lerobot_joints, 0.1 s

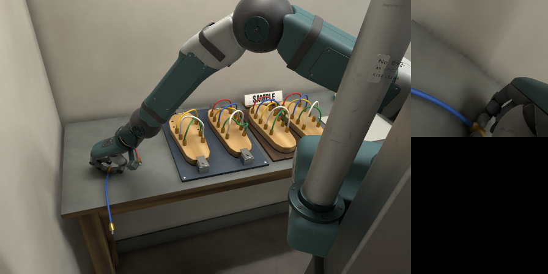R joints -85 63 83 -6 -13, 107 674 -14, 14 7 -99, -10 99 5, 1, tips 18 34 105, 19 57 107, 7 43 69. Torso joints 683. Base. Camera -437 279 612, 77 18 -61, 27 -96 6
{"j1.pos": -85.4, "j2.pos": 62.7, "j3.pos": 82.7, "j4.pos": -6.1, "j5.pos": -13.1, "grip.pos": 1, "thumb_x.pos": 18.3, "thumb_y.pos": 34.3, "thumb_z.pos": 105.5, "index_x.pos": 19.0, "index_y.pos": 56.7, "index_z.pos": 107.5, "middle_x.pos": 6.7, "middle_y.pos": 43.4, "middle_z.pos": 69.0, "t1.pos": 682.8, "forward.pos": 0.0, "left.pos": 0.0, "turn_left.pos": 0.0}

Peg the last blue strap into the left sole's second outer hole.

{"j1.pos": -85.4, "j2.pos": 62.8, "j3.pos": 82.6, "j4.pos": -6.1, "j5.pos": -13.1, "grip.pos": 0, "thumb_x.pos": 18.4, "thumb_y.pos": 37.0, "thumb_z.pos": 104.0, "index_x.pos": 19.7, "index_y.pos": 51.7, "index_z.pos": 105.3, "middle_x.pos": 6.6, "middle_y.pos": 43.4, "middle_z.pos": 66.4, "t1.pos": 682.7, "forward.pos": 0.0, "left.pos": 0.0, "turn_left.pos": 0.0}
